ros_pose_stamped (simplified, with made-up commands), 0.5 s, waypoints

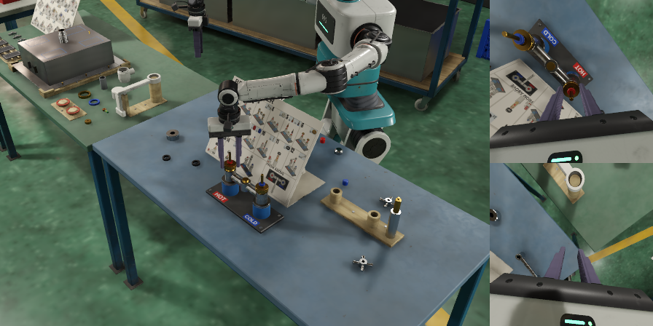R 582 -274 198, 0 0 -100, -30 -95 0, 32. L 570 405 127, 0 0 -100, 100 -6 0, 40. Base. Camera 782 1753 1168, -15 -78 -61, -98 19 0
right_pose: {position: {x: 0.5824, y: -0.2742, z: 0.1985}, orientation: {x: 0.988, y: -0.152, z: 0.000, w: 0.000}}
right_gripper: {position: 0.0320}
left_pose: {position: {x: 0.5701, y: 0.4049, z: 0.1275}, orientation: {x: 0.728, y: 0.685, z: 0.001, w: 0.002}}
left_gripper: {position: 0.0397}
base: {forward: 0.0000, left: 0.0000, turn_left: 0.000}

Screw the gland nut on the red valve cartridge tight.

right_pose: {position: {x: 0.5823, y: -0.2740, z: 0.1987}, orientation: {x: 0.988, y: -0.152, z: 0.000, w: 0.000}}
left_pose: {position: {x: 0.5698, y: 0.4060, z: 0.1263}, orientation: {x: 0.979, y: 0.202, z: 0.002, w: -0.001}}
left_gripper: {position: 0.0286}
base: {forward: -0.0001, left: 0.0000, turn_left: 0.000}
